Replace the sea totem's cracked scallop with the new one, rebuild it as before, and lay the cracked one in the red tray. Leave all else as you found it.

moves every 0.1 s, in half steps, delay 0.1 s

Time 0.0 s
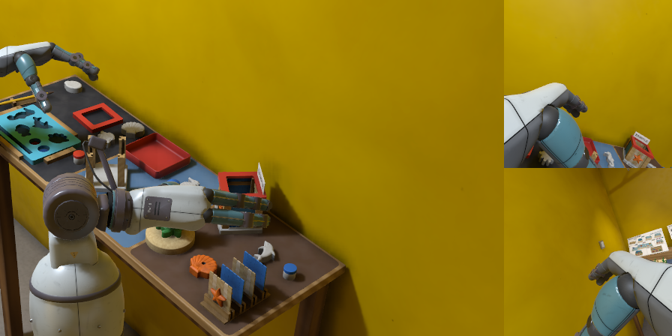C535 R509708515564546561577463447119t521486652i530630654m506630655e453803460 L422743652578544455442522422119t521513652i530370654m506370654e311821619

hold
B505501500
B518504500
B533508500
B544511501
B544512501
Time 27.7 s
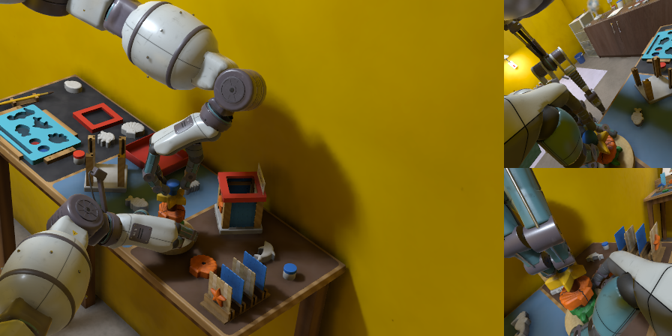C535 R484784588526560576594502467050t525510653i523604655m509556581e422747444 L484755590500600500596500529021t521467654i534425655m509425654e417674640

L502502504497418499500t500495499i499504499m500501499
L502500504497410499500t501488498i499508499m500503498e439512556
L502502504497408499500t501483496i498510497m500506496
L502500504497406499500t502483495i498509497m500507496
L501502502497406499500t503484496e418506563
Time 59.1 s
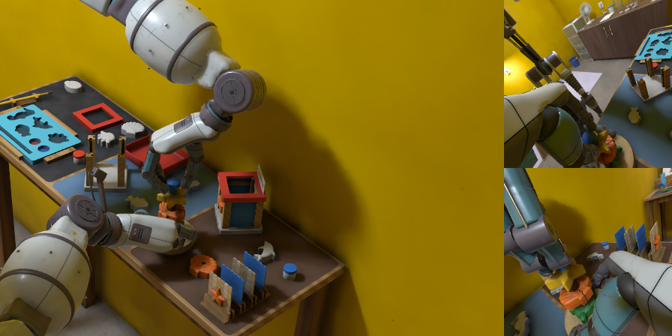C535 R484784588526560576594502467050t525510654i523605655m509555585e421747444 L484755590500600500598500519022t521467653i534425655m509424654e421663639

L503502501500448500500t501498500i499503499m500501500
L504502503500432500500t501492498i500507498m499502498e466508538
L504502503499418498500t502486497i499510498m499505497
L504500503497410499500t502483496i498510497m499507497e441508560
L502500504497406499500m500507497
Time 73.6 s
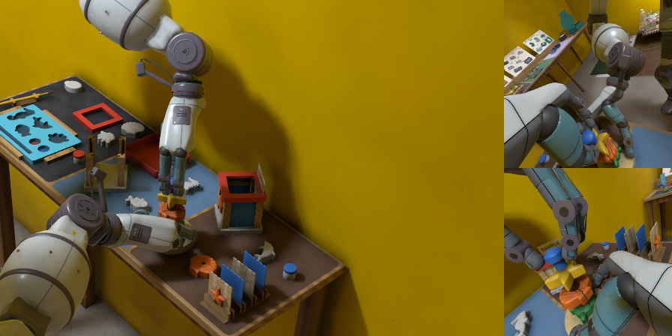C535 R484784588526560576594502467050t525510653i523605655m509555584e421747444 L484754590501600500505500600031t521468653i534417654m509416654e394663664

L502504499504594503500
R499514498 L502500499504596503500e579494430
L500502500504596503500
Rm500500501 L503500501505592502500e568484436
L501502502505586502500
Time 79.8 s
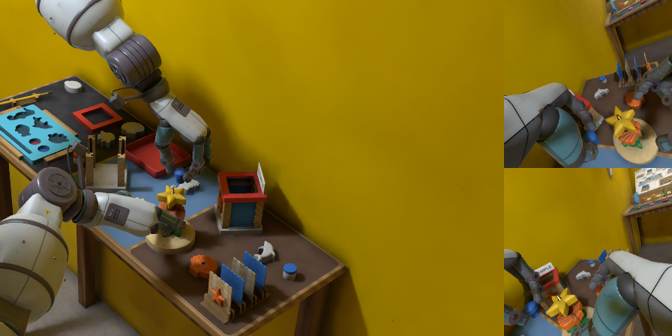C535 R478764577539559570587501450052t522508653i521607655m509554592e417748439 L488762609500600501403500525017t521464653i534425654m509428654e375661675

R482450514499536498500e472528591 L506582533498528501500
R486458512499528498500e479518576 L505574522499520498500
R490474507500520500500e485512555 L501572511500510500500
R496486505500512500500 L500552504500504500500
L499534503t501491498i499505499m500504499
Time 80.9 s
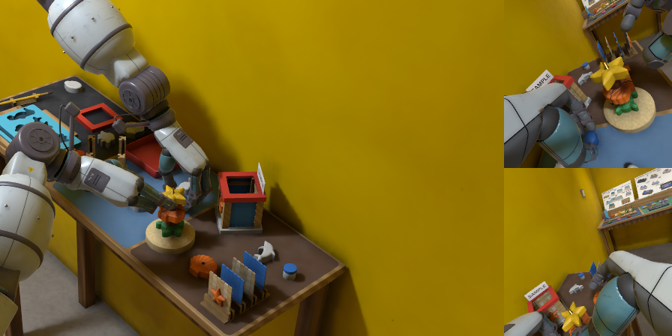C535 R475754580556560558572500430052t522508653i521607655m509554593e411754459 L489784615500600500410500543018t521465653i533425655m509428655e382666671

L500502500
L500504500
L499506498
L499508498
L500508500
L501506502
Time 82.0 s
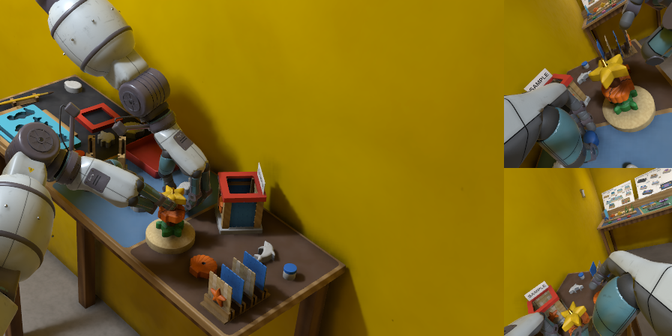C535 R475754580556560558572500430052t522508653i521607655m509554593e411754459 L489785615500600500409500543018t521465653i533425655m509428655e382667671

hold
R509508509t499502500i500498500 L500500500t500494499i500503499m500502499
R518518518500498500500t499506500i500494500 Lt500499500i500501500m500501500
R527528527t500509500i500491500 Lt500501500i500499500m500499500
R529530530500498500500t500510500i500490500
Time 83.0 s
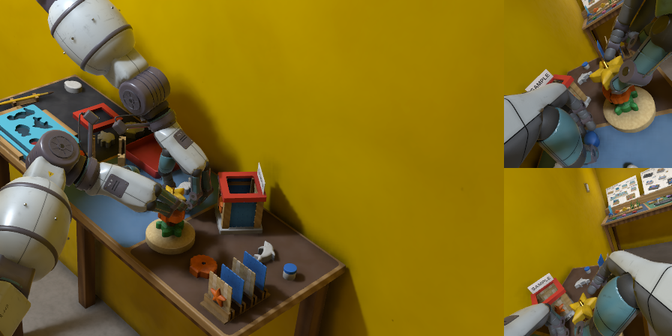C535 R482761587555560559573500432035t522519653i522595655m508554592e413754464 L489783615500600500410500543026t520469653i534421655m509424655e382667671

Rt500504500i500495500m500500499 L497446499t501503500
Rt500501500i500499500m501500500 L499450498
Ri500499500 L500464500t500498500
R500502500t500502500i500501500m500500501 L499484498
Rt500502500 Lt500498500
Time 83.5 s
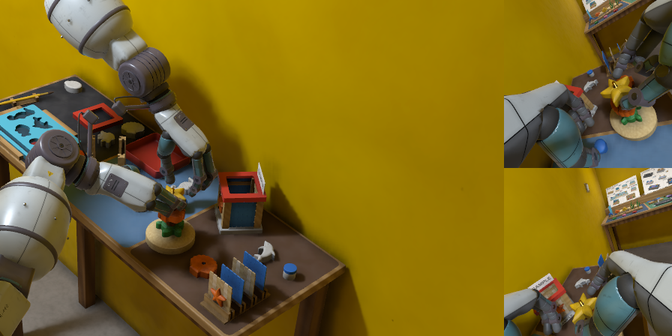C535 R482761587555560559573500432032t521521653i522593655m509554592e413754464 L488772615500600500409500542039t521473653i534413655m509413655e379661673

hold
hold
Rt500503500i500496500 Lt500499500i500502500m500501500
Rt500505500i501494500 Lt500495499i500503499m500503499
Lt500499500i500502500m500502500
Rt500504500i501494500 Lt500499500
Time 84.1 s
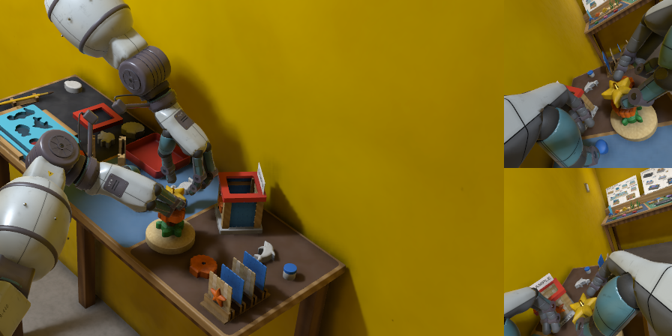C535 R482761587555560559573500432025t522526653i522589655m509554593e413754464 L489772615500600500409500543034t522469653i534415654m509415654e379661673

Rt500504500i500495500
Rt500504500i500495500
Rt499504500i500495500
Rt500504500i501495500
Rt500501500i500497500
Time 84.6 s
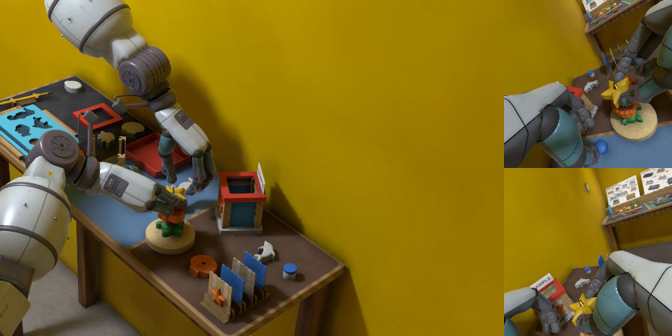C535 R482761587555560559573500432017t521531653i523582655m509554593e413754464 L489772615500600500409500543034t522469653i534415655m509415655e379661673

Rt500504499i500496499m500500499
Rt501508498i501492498m500500496
Rt501511498i502490497
R500490500t501510498m500500496
R500474500t501511498i502489497m500500496
R500456500m500500496
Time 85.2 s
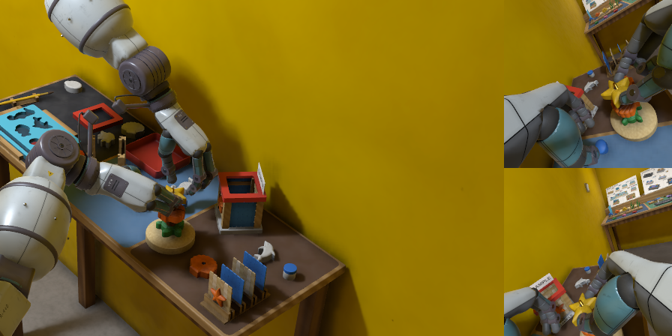C535 R482761587555560559573500432014t522532653i524580655m509554589e413754465 L489772615500600500409500543034t522469653i534415655m509415655e379661673

R500444500m500500496e514492511
R490444503e514492513 L500494496500504500500
R474452507m500500496e504498516 L502482486500510500500
R457480509e488506515 L505466470502518499500e518472495
R451510510m500500496e476512510 L508450453500528500500
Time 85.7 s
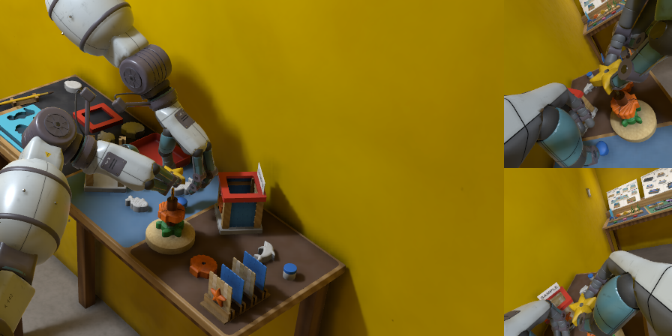C535 R480748587555560559573500432014t521532653i524579655m509555583e416752467 L489770614500600500411500545034t522469653i534415655m509415655e379659673

R451542510e469514500 L508434442500534500500
R451566510i501490498m500501498e463516494 L504436437501538502500
R453576509e460516492 L495442437500538500500
R451584510e460514492 L481456438498538501500
R453584509e463512494 L471474448498532501500
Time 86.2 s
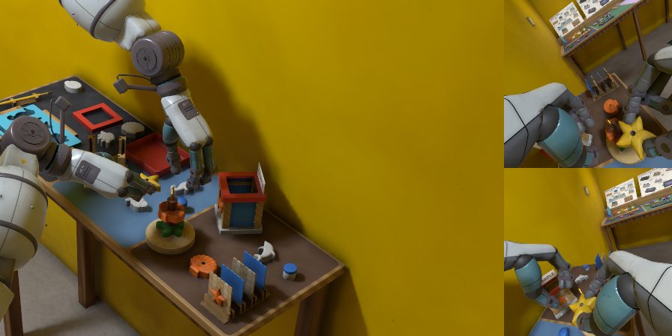C535 R467759590555560558573500432015t522533653i524580655m509555579e407756468 L490756600500600501428500569034t522469653i534415655m509415655e385653671

R455582509e464512496 L473488460500524500500
R465578507e469510496 L479498477500514500500
R478572505e478508496
R491558500e487504496 L497498499
R496546500e492502497 L500502500
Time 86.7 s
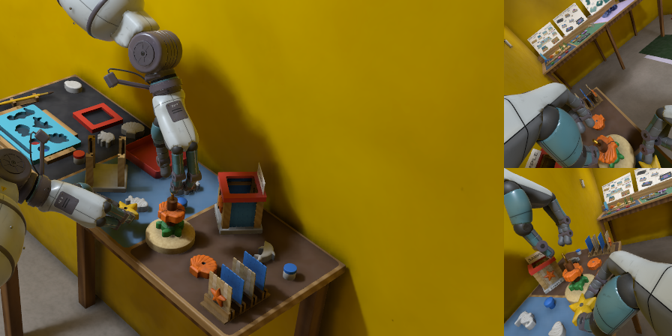C535 R458780592555559559573500431015t522533653i524580655m509555578e399759467 L484752591501600501442500581034t522469653i534415655m509415655e385653671

R499528498
R500518500
R499512498
R500504500
hold
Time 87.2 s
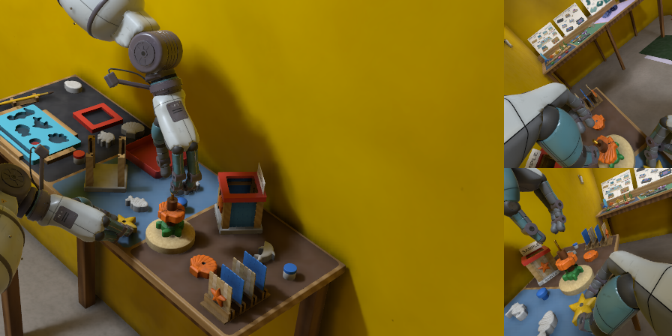C535 R457787592555560559573500432015t522533653i524580655m509555578e398759467 L484752591501600500442500581034t522469653i534415655m509415655e385653671

Rt501508499i500492498
hold
Rt501504499i501496499 L500510500
Rt500500499i501500500 L501526502
L501544502499500503500
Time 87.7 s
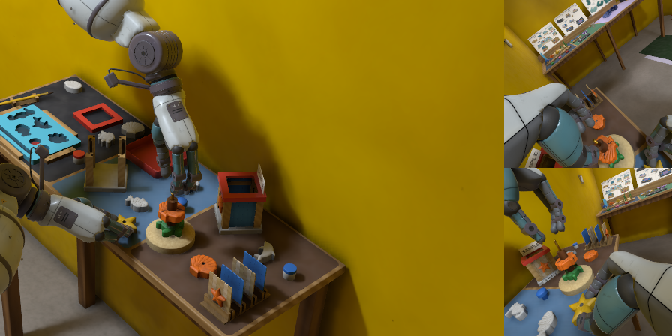C535 R457787592555560559573500432015t522532654i523580655m509555578e398759466 L484753591501600500442500581034t522469653i534415655m509415655e385654671

Rt500499500i500501500 L503554501
L503554501500500500500
Rt500499500i500501500 L500544500
R499492498t500495500i499505500m500500501 L500528500
R495482494t499491500i498510499m500499507
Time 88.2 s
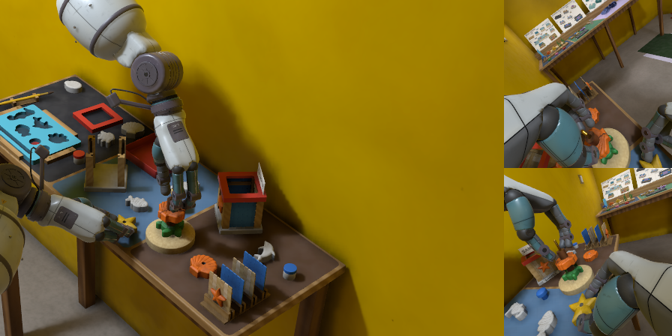C535 R457787592555560559573500432018t522530653i524582655m509555578e398759467 L484765591499600500442500581034t522469653i534415655m509415655e387661669

R485472483t499491500i498511499m500498509
R471466470t500495500i499507500m500499509e494502471
R467468466t500499500m500500507 Le503494501
R471474470t500501500m500501505
R481484481
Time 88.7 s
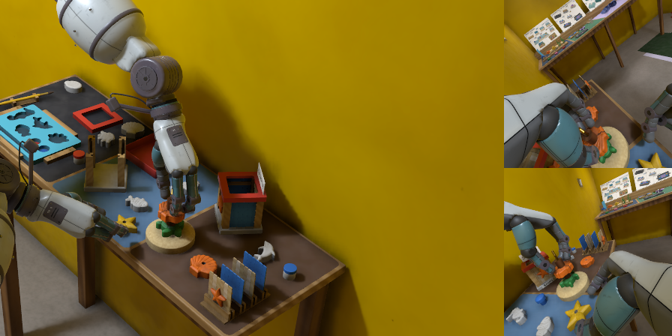C535 R452781587555560559573500432032t521521653i522594655m509554590e396760461 L484767591500600500442500581034t522469653i534415655m509415655e387662669

R491494491t500501500 L500500500
hold
hold
hold
hold
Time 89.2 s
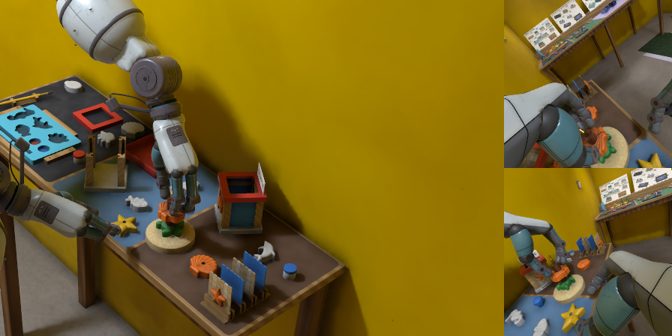C535 R450779584555560559573500432031t521522653i522594655m509554592e395760459 L484767591500600500442500581034t522469653i534415655m509415655e387662669

hold
L500498500
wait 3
Rt500499500i500501499 Lt500499500i500503500m500502500
Rt500495500i500504499 Lt500496500i500506500m500506500
Rt500492500i500508500 Li500506500
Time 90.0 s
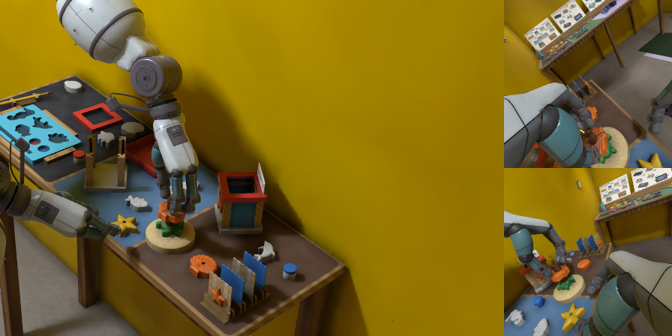C535 R450779584555560559573500432032t521522653i522594655m509555592e395760459 L484766591500600500442500581033t522469653i534416655m509415655e387661669

Rt500493500 Lt500496500i500506500m500506500
Lt500496500i500506500m500506500
Rt500498500 Li500506500m500506500
Lt500496500i500506499m500506499
Lt499496500i500502499m500506499
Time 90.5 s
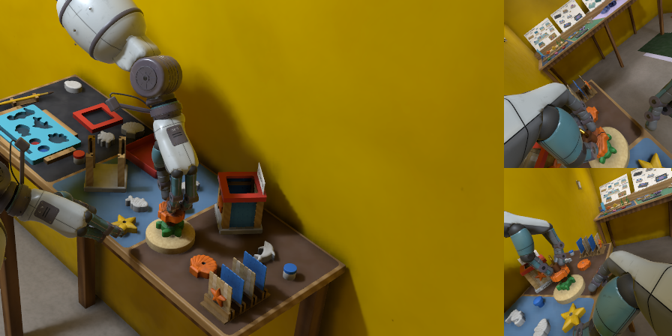C535 R450779584555560559573500432043t521514653i522602655m509555592e395760459 L484766591500600500442500581017t522463653i534425655m509425655e387661669

Lt499500500i500502500m500501500
Lt500496499i499504499m500501499
Lt501492497i499506498m499502498
Lt501490497i499506498m499504498
R502498499 Lt501493498m500503499
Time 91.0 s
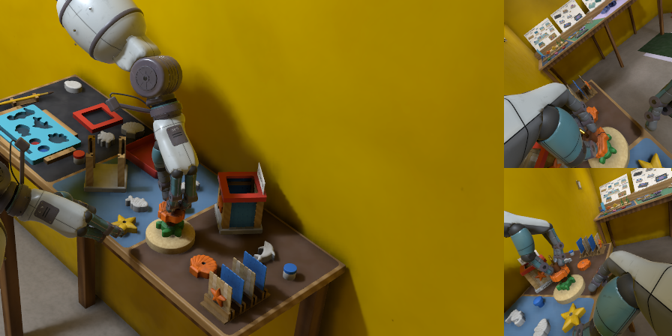C535 R450779584555560559573500432044t521514653i522602655m509555592e395760459 L484766591500600500442500581012t522461653i534428655m509428654e387661669

R513492500498498501500 Lt501493498m500503499
R527484500496496505500 L500498500i499506498
R546472499490494507500e539488502 L500486500t501492498m500504499
R563462497488492511500e554482504 L500472500
R581452496484492513500e564478507 L500456500
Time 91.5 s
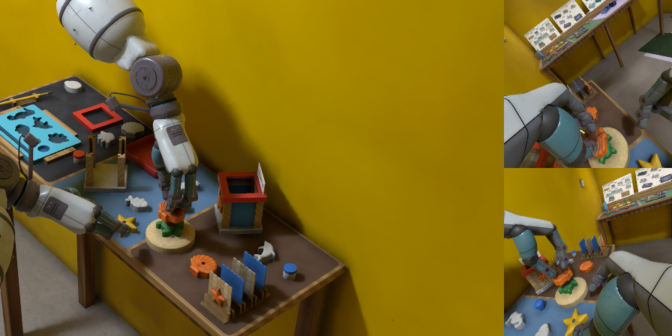C535 R455776584552563558575500433044t521514653i522602655m509555592e399759459 L484766591500600500442500581011t522460652i534428655m509429654e387661669

R583452495484492513500e566476511 L497450499
R580452497484490513500e565476514 L497444499
R573456498486492512500e560476512 L501442502
R557464498489494510500 L499438512
R539476498492496506500 L500434527
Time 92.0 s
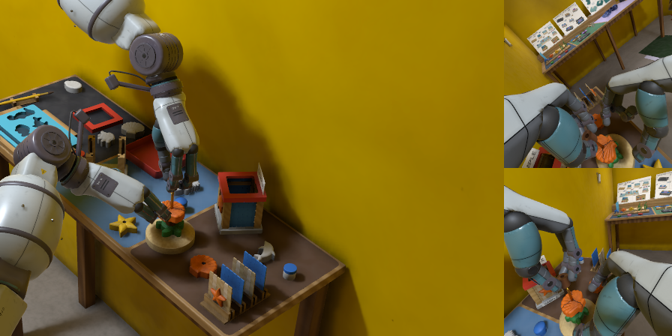C535 R474764583540575552580500440044t521514653i522602655m509555592e415753461 L484752591500600500442500581011t522460652i534429654m509429654e385654671

R518490500 L501434549e469474518
L502436569e463476519
L502438582e458478519
R500498500 L503436584e457480517
L502440582e463484515
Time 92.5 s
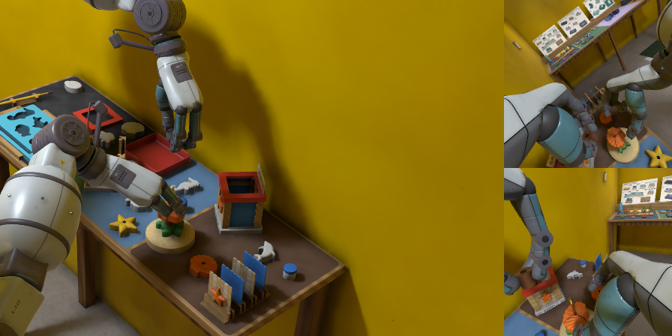C535 R480761582537578550581500441044t521514653i522602655m509555592e419751463 L485735605500600500442500581011t522460652i534429654m509429654e376648676

L503444575e469486514
L502456560e478488509
L502470539e487490505
L501482520
hold
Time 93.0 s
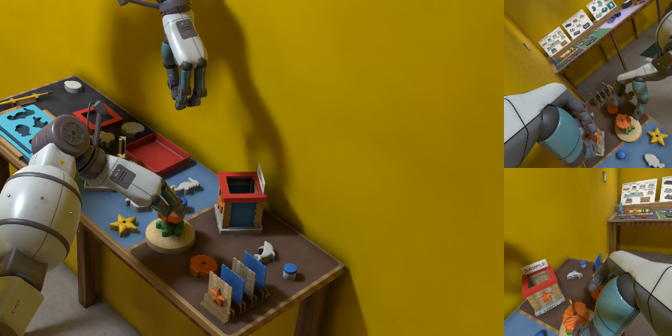C535 R480761582537578550581500441044t521514653i522602655m509555592e419751463 L485723622500600500442500581011t522460652i534429654m509429654e369644679

hold
hold
hold
hold
R504512507
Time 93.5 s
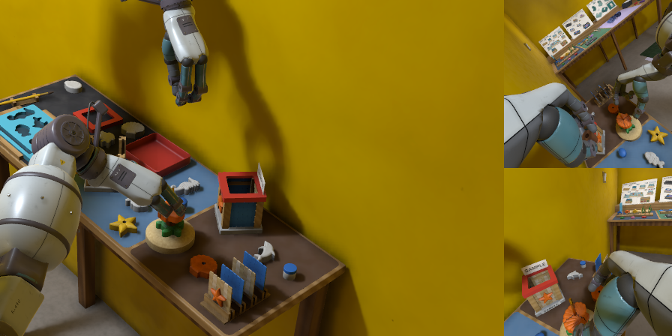C535 R480761582537578550581500441044t521514653i522602655m509555592e419750463 L485722622500600500442500581011t522460652i534429654m509429654e369644679

R510526515
R515536524500502500500
R516538526e503502523
R514534522500502500500e506500520 L501500502
R512526514
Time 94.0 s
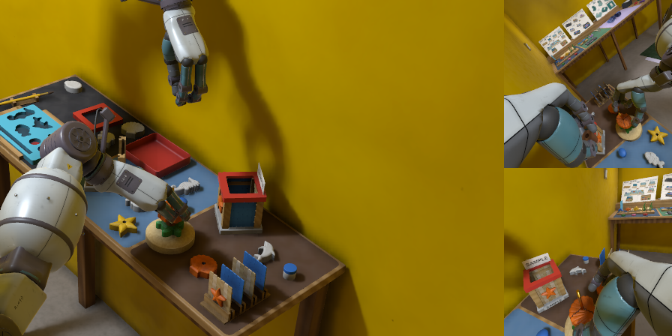C535 R483768587537578550580500440044t521514653i522602655m509555592e419751466 L485722622500600500442500581011t522460652i534429654m509429654e369644679

R506512508
R502504504
hold
R500498500
hold
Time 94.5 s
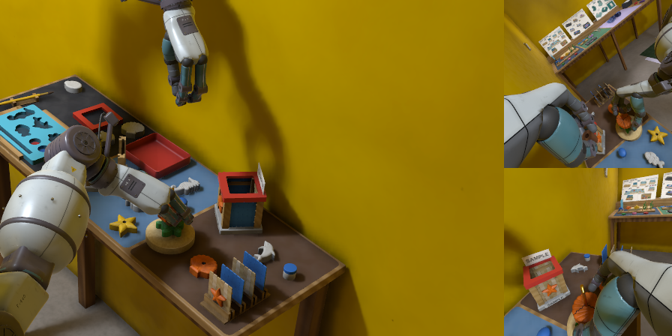C535 R484771589538578550580500440044t521514653i522602655m509555592e419751468 L485722622500600500442500581011t522460652i534429654m509429654e369644679

hold
Rt500504500i500497500
Rt500506500i500495500
hold
Rt500504500i500495500
Rt500504500i500495500
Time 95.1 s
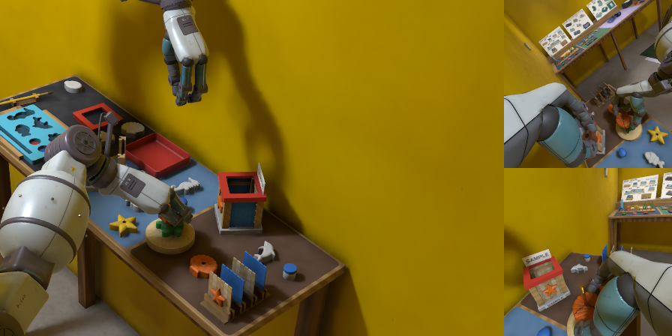C535 R484771589537578550580500440037t521519653i522597655m509555592e419751468 L485722622500600500442500581011t522460652i534429654m509429654e369644679

Rt500499500i500499500
Rt500503500i500497500
Rt501507499i501493499m500500497 Lt502491498i498506498
Rt501511499i501490499m500499496
Rm500500496
R500494500t500511499i501489499m500500496
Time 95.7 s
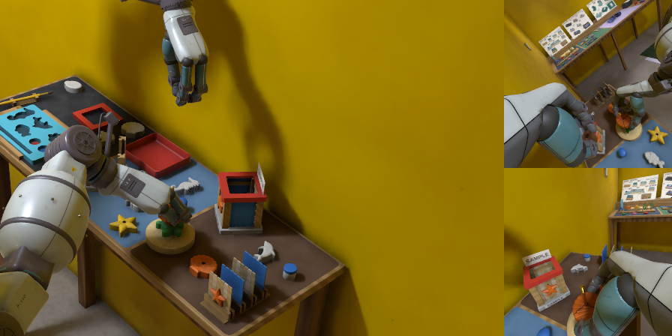C535 R484771589537578550580500440034t522520653i522594655m509554589e419751468 L485722622500600500442500581011t522460653i534428654m509429654e369644679

R500480500m500500496
R500466500m500500496
R500454500m500500496
R500448500e516490510
R501446502m500500496e519488511
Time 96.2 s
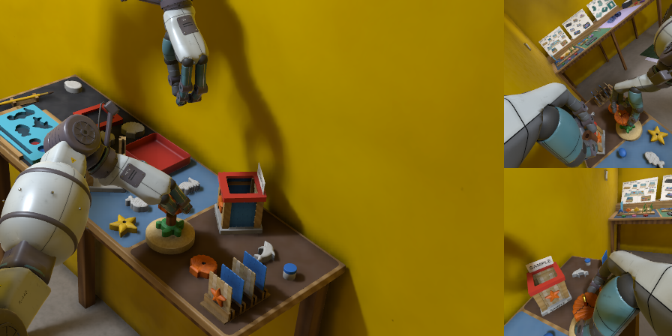C535 R484763589538578550580500440034t521520653i521594655m509554583e420751469 L485722622500600500442500581011t522460653i534428655m509429654e369644679

R500448500e517490511
R500450500e515492512
R497448511498498501500m500501498e516490523
R489446531496494502500e517486538
R473460557493490504500e514486558
